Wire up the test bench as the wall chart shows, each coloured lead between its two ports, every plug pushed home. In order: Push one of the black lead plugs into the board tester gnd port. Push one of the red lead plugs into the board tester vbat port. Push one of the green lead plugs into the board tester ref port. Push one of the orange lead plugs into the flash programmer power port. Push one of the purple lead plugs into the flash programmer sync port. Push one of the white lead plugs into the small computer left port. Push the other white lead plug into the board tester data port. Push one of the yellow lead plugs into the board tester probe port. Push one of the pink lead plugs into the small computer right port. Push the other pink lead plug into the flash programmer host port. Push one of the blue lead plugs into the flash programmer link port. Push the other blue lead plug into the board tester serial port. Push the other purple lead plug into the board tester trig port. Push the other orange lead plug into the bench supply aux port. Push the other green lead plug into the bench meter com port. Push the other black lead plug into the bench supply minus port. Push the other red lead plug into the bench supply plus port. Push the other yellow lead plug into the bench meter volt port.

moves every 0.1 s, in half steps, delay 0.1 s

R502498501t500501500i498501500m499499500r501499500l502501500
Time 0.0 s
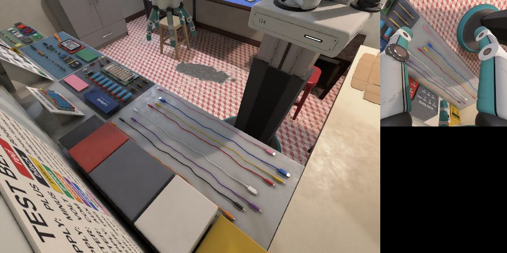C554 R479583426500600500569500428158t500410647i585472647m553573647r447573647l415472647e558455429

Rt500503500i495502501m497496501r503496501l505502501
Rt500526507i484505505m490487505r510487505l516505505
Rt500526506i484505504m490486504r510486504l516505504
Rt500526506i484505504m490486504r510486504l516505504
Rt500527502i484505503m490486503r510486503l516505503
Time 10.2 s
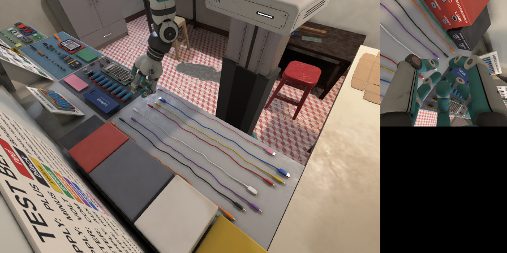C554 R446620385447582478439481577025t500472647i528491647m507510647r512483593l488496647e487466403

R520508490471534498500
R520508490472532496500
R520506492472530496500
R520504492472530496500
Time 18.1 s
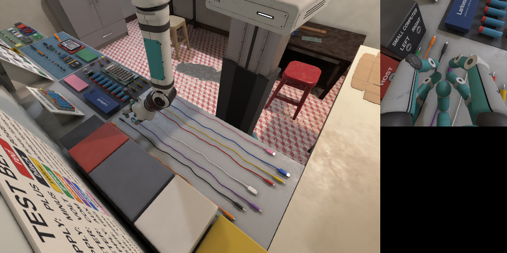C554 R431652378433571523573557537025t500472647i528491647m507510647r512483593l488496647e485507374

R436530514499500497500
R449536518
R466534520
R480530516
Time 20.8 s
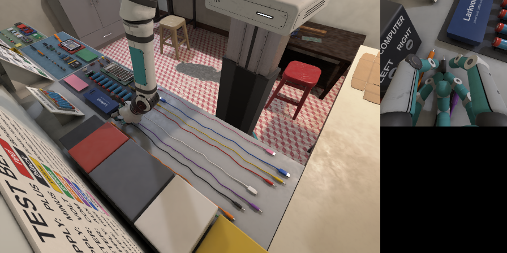C554 R415661383434572522574556537022t500472647i528491647m504508647r512483593l492499646e477518383

R501480503m499498499l502500499
hold
hold
hold
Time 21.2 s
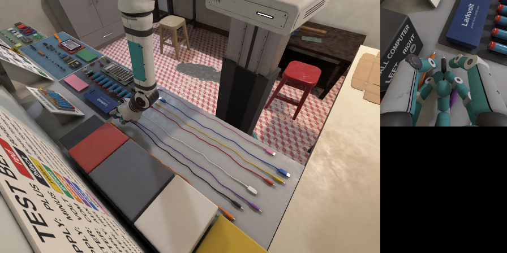C554 R416658383434572523574556537022t500472647i528491647m506507647r512483593l493497646e477514383

R502498501
R504498499500498500500
R508496496500494500500
R511496493500488500500
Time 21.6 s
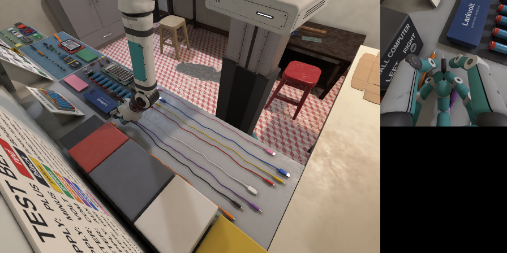C554 R416658382434572522574556538022t500472647i528491647m506507647r512483593l493497646e477514383

R517496489500482500500
R526494486499476502500
R532492481499470502500
R538492477499466502500
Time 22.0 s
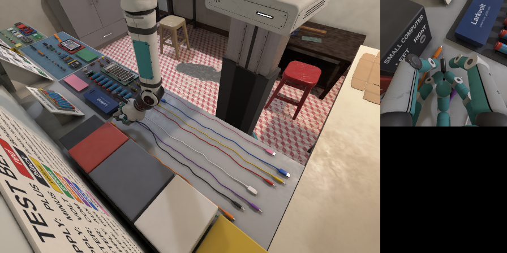C554 R420657379431571512567556549022t500472647i528491647m506507647r512483593l493497646e478512382

R539492473499464502500
R543492468499462502500
R550494465499462502500
R559496459499462502500
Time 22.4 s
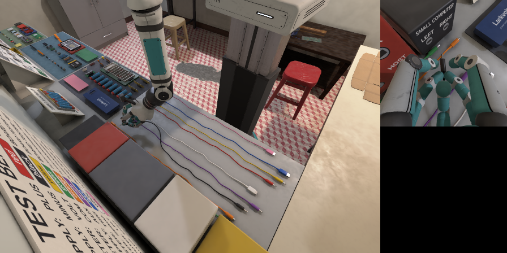C554 R429656372430571493551557565022t500472647i528491647m506507647r512483593l493497646e479510381

R563498452497462501500
R570498446497460501500
R577498444500460500500
R580498441500462500500
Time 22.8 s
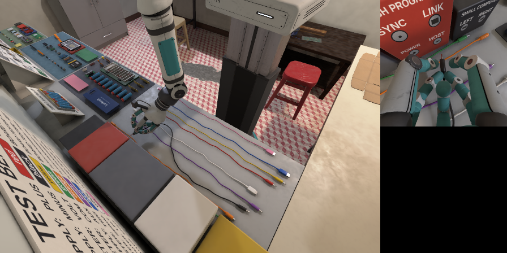C554 R444655360434570473529558576022t500472647i528491647m505507647r512483593l493497646e482510377

R579498438497462501500
R579500436497462501500
R577500436497464501500
R568502437497468501500
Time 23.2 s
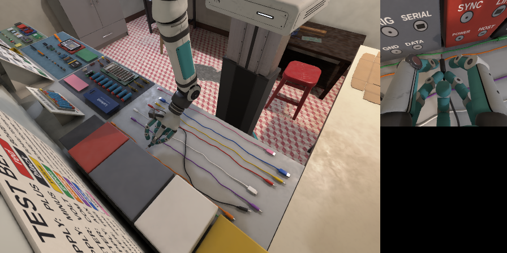C554 R461655346443569455507558581022t500472647i528491647m505507647r512483593l493497646e490510369

R556502441498472499500
R541502449498478499500
R525502458498486499500
R513502469498492499500
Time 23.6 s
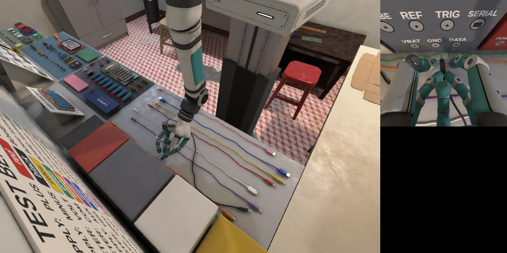C554 R473656334452568445492559580022t500472647i528491647m505507647r512483593l493497646e497511362

R504500482
R498500493500498500500
hold
hold
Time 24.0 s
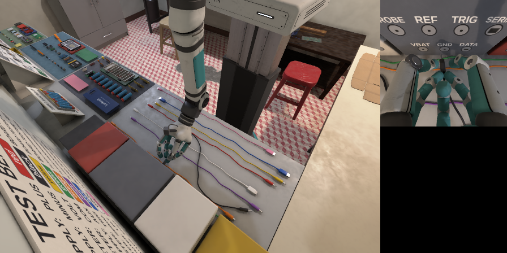C554 R473657329454568444490559580022t500472647i528491647m505507647r512483593l493497646e500512361

hold
R495494502
R490492503
R488492504
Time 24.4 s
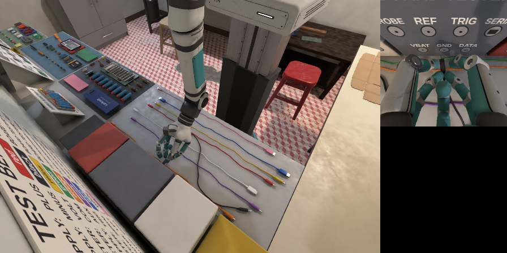C554 R473656329454568444489559580022t500472647i528491647m505507647r512483593l493497646e499512361

R488492504
hold
hold
hold
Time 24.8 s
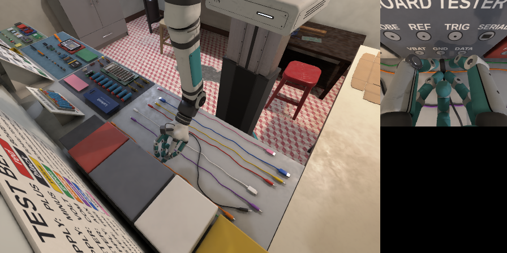C554 R471655330454568444490559580022t500472647i528491647m505507647r512483593l493497646e498511362

R499498502
hold
R498498499
R498498499
R497498497
R497498497
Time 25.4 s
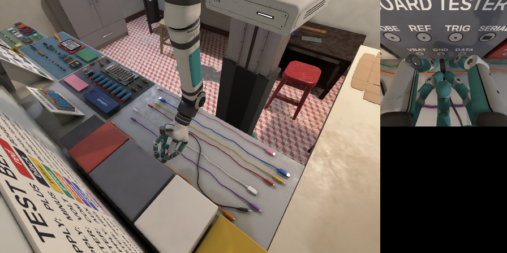C554 R470655329454568444490559580022t500472647i528491647m505507647r512483593l493497646e498511362

R497498497
R496498499
R496498499l502501499
Rl504502498
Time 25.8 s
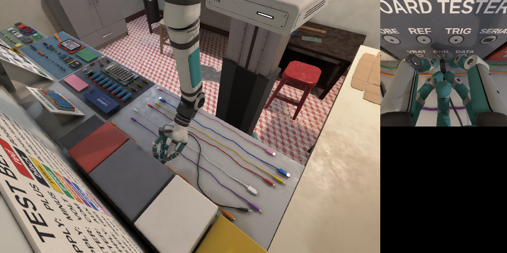C554 R470655328454568444490559580022t500472647i528491647m505507647r512483593l493498646e498511362

Rl505502497
Rl506501497
Rl506501497
Rl506501496
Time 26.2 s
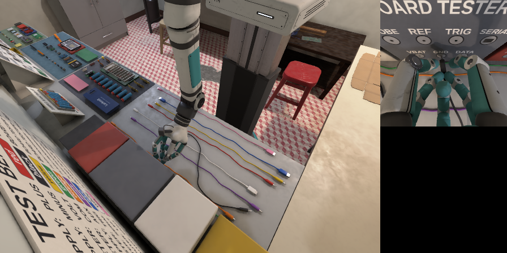C554 R470655328454569444490559580022t500472647i528491647m505507647r512483593l493498646e498511362

hold
R499500497495500502500l506500497
R503506492488500511500l506500497
R502506488487500512500
